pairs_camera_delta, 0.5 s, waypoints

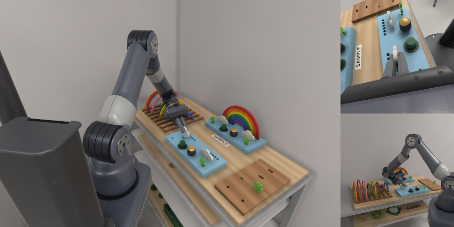R 68 79 969, 41 88 -26, -85 26 -45, 8. Base. Camera 640, -1 -87 -49

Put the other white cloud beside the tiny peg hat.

position x=-2 y=+1 z=+3 rotation rx=+0.2 ry=-0.4 rz=-0.2 grip=-8 | base forward=-1 left=+0 turn_left=+0.0
